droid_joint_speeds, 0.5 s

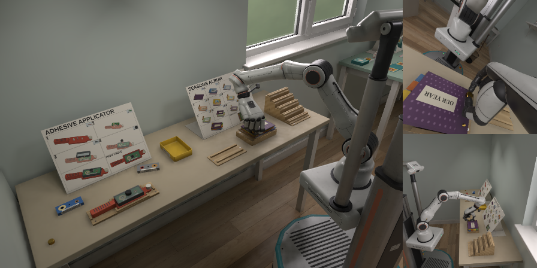R joints -31 34 78 -31 127 157, 466 287 58, 0 1 -100, -99 -12 0, 7, tips 24 45 154, 26 83 156, 9 64 89, -14 61 79, -31 59 72. Torso joints 378. Base. Camera -716 944 924, 80 -25 -54, -32 -95 -4

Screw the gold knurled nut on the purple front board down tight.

[0.00, 0.00, 0.01, 0.00, -0.01, 0.00, 0.88, 0.000, -0.011, 0.000, -0.002, 0.015, 0.000, 0.000, -0.002, 0.014, 0.001, 0.001, 0.008, -0.002, 0.001, 0.007, 0.000, 0.000, 0.000, 0.000]
